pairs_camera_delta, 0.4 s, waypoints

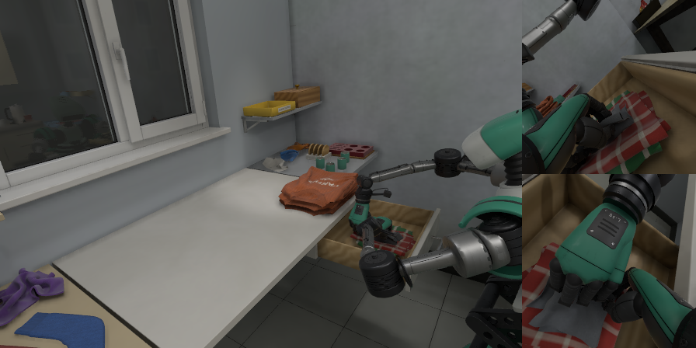R 453 245 1362, 41 72 56, -59 67 -45, 0, tips 16 43 122, 21 58 126, 4 58 125, -13 52 122, -28 54 109. L 511 260 1309, 30 71 64, -57 67 -48, 0, tips 17 -46 121, 21 -60 125, 4 -58 125, -13 -54 121, -28 -56 109. Base. Camera 1442, -9 -93 -35

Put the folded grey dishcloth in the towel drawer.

R: position x=-4 y=+2 z=-4 rotation rx=+0.5 ry=+0.0 rz=-0.2 thumb thumb_x=+2 thumb_y=+23 thumb_z=-11 index index_x=-1 index_y=-17 index_z=-7 middle middle_x=+0 middle_y=-7 middle_z=-3 ring ring_x=+0 ring_y=+0 ring_z=+0 little little_x=+0 little_y=+0 little_z=+0 | L: position x=-4 y=+2 z=-5 rotation rx=+0.5 ry=+0.0 rz=-0.2 thumb thumb_x=+2 thumb_y=-19 thumb_z=-10 index index_x=-1 index_y=+16 index_z=-6 middle middle_x=+1 middle_y=+7 middle_z=-3 ring ring_x=+0 ring_y=-1 ring_z=+0
